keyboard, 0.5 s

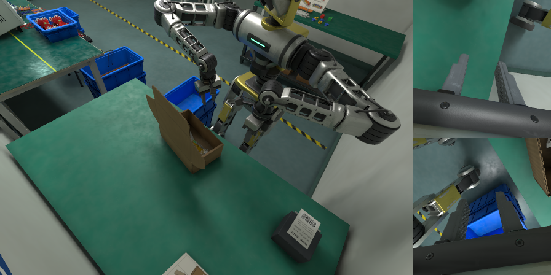R 69 648 722, 12 99 6, -88 14 -46, 39. L 220 575 459, -1 100 2, 69 0 73, 39. Base. Camera 787, 7 79 61, 100 -9 0

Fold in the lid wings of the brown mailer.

R> a113 r29 w1 k4 q3 z31 L> a67 r8 s88 i5 e3 j3 z31
